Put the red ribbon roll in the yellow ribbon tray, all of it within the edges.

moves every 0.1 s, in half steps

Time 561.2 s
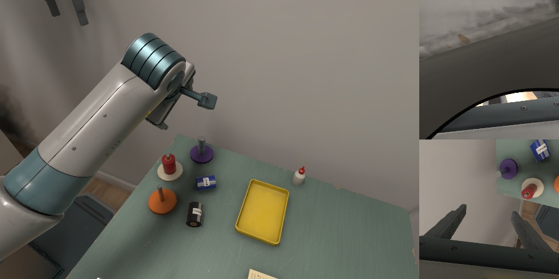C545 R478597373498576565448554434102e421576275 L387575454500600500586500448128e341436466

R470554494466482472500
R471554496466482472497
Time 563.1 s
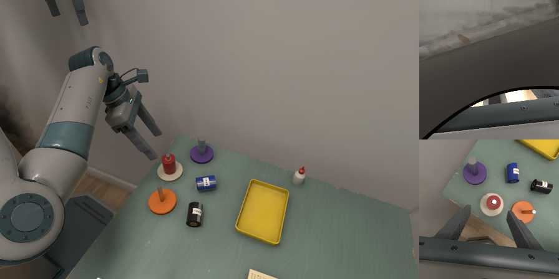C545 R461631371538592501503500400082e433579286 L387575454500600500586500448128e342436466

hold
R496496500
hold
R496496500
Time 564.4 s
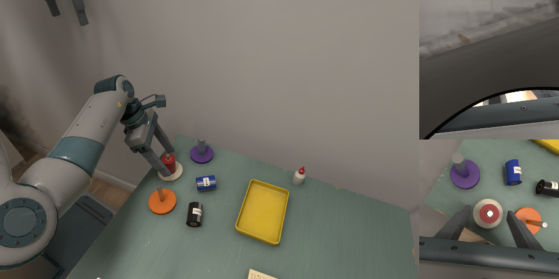C545 R470648369538593499499500400082e431580285 L387575454500600500586500448128e342436466

R513532499e497506503
Re499502503
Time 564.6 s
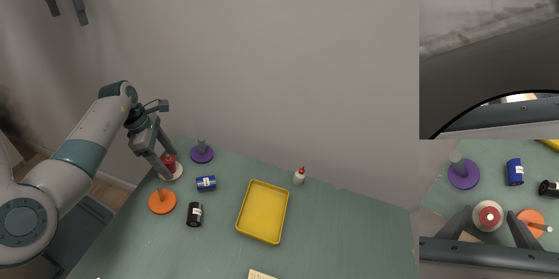C545 R471651369538593499499500400082e431580285 L387575454500600500586500448128e341436466

R501506497
R497500499
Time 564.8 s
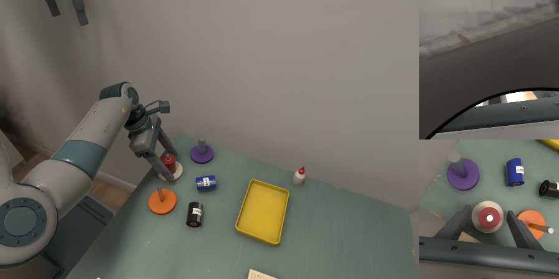C545 R471652368538593499499500400082e431580286 L387575454500600500586500448128e341436466

R497498499499500498460
R498498501499500498460
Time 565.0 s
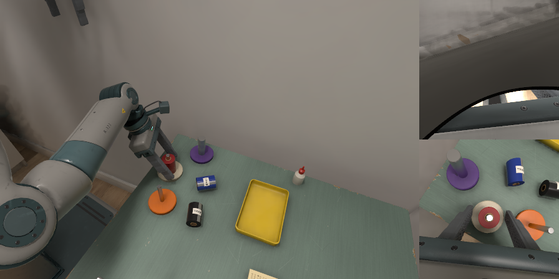C545 R471652368538592499499500400058e430580285 L387575454500600500586500448128e342436466

R498498501500500500460
R497498499500500500460
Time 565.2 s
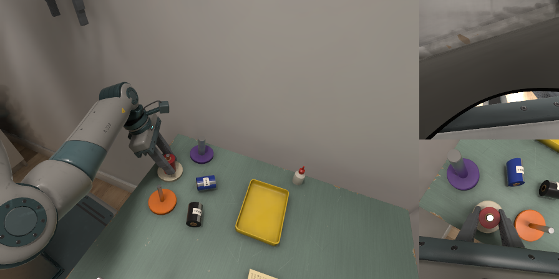C545 R471652368538592499499500400039e430581286 L386575454500600500586500448128e342436466

R497498499500500500490
R497498499500500500490
R497498499500500500490
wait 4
R497484499
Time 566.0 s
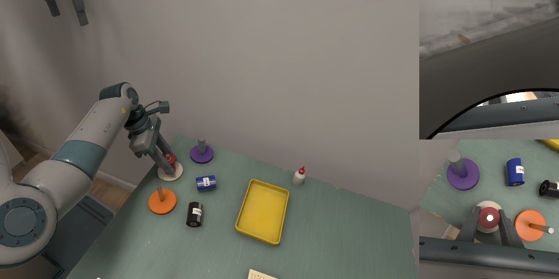C545 R471652368538592499499500400039e430581286 L387575454500600500586500448128e342436466

R497470499
R497450499
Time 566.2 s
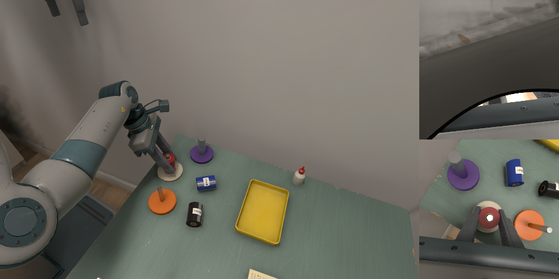C545 R471650368538593499499500400039e431580285 L387575454500600500586500448128e342436466

R497436499
R498424501e529480497
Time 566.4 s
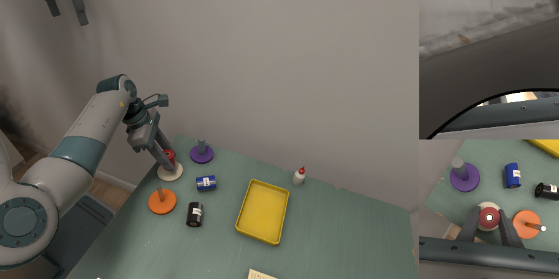C545 R471645368538593499499500400039e432579285 L387575454500600500586500448128e342436466

R498418501e533476498
R498422501e532478500
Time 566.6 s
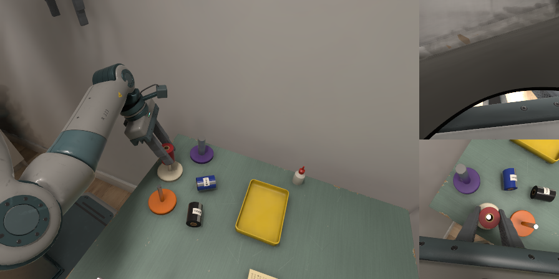C545 R471638368538592500499500400039e435577284 L386575454500600500586500448128e342436466

R497432499e526482501
R497456499e518490502
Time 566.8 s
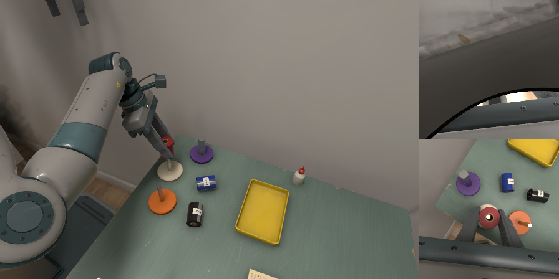C545 R471632368538593500499500400039e437575284 L387575454500600500586500448128e342436466

R497478499
hold
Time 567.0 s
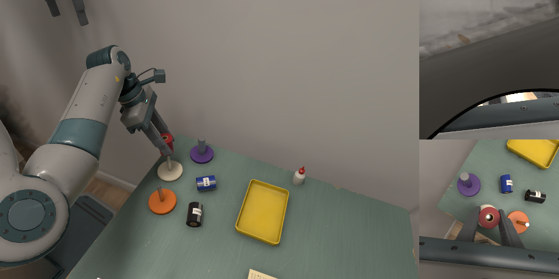C545 R471630368538593499499500400039e438574284 L387575454500600500586500448128e342436466

hold
R516498492
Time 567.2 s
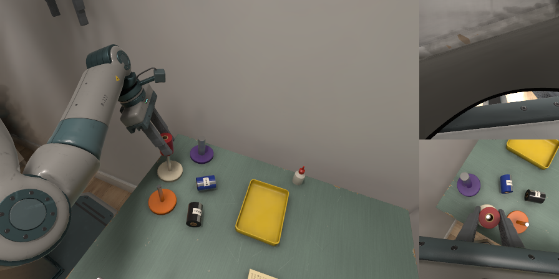C545 R471630368538593499499500400039e438574285 L387575454500600500586500448128e341436466

R538498481
R565500468502498499500
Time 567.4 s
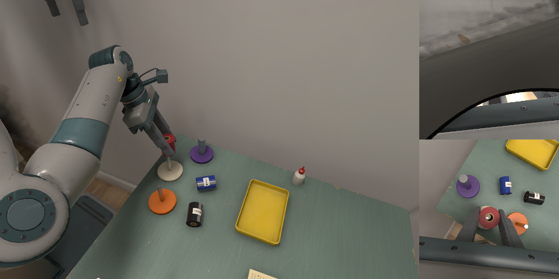C545 R474630367538593499499499400039e439573284 L386575454500600500586500448128e341436466

R583504459
R597508452501496497500e519448467
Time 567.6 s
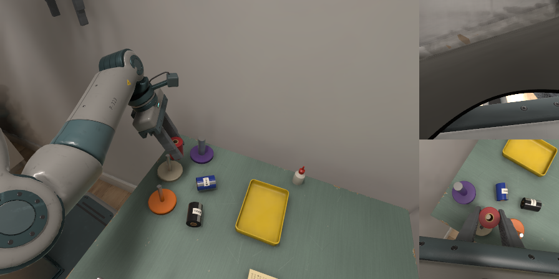C545 R481630364538593500500500400039e440569280 L387575454500600500586500448128e341436466

R605512449e522450474
R611516449499496498500
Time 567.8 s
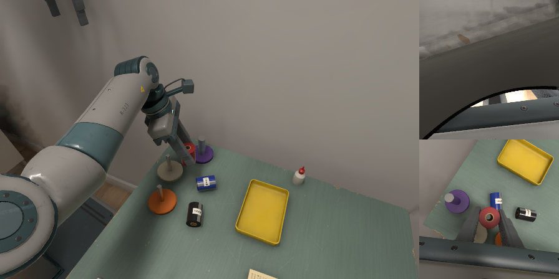C545 R490632360538593500501500400039e442565278 L387575454500600500586500448128e341436466

R611518449
R610520447
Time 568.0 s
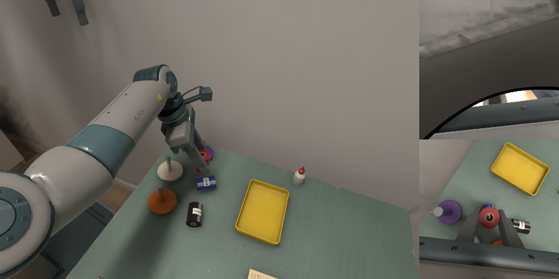C545 R500634356538593501502500400039e443561276 L387575454500600500586500448128e341436466

R610520447499498498500
R610520447
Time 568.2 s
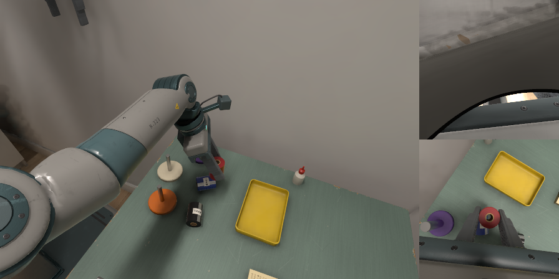C545 R509636351538593501502500400039e445559276 L387575454500600500586500448128e341436466

R610520447499496498500e531474509
R610522447e535476514
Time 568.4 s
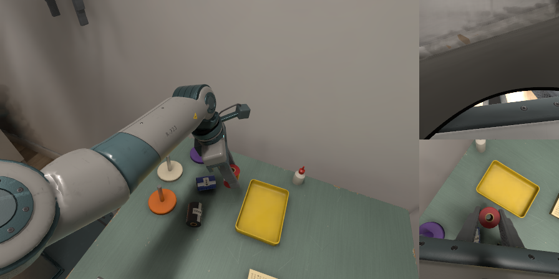C545 R519638347538593501503500400039e447557277 L387575454500600500586500448128e341436466

R605528449
R587542458
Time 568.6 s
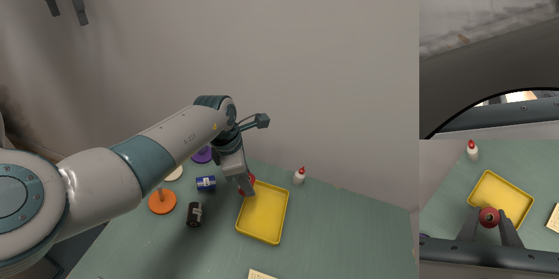C545 R529640342538593501504500400039e450555278 L387575454500600500586500448128e341436466

R565554468499498498500
R538558481
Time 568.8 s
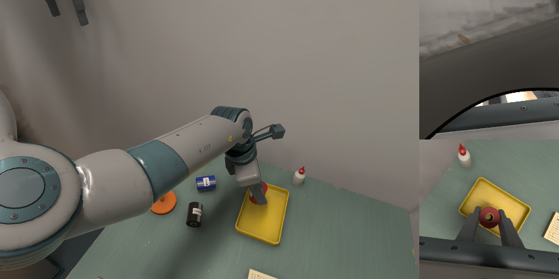C545 R536645339538593501504500400039e452556281 L387575454500600500586500448128e341436466

R517552489
R503538497
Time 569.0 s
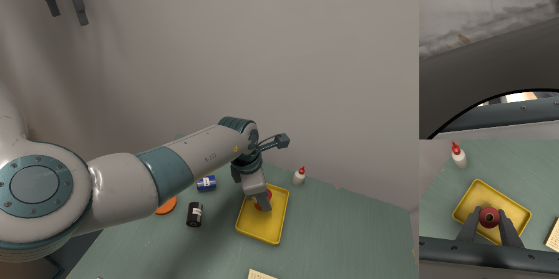C545 R538650338538592501505500400039e453558283 L387575454500600500586500448128e341436466

R497524499
R497510499
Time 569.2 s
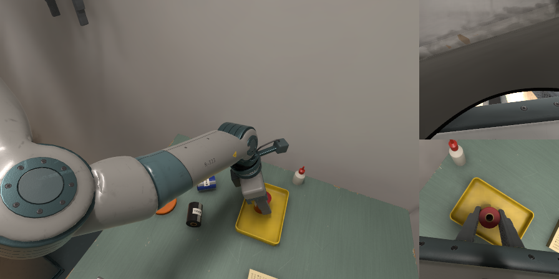C545 R538653338538592501505500400039e452560284 L387575454500600500586500448128e341436466

hold
hold
